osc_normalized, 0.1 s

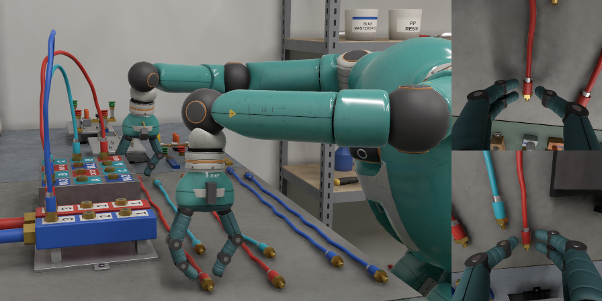R 636 -233 34, 7 -14 -99, 99 13 6, 27, tips 0 -22 146, 12 21 146, -12 21 147. L 552 395 29, 3 16 -99, -99 -12 -5, 25, tips 0 22 145, 12 -21 147, -12 -21 146. Base. Camera 661 1282 395, -15 -97 -20, -99 16 0

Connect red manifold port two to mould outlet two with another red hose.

[0.001, -0.001, -0.039, 0.000, 0.000, 0.000, 0.58, 0.000, 0.000, 0.000, 0.000, 0.000, 0.000, 0.000, 0.000, 0.000, 0.002, 0.000, -0.037, 0.000, 0.000, 0.000, 0.60, 0.000, 0.000, 0.000, 0.000, 0.000, 0.000, 0.000, 0.000, 0.000, 0.000, 0.000, 0.000]
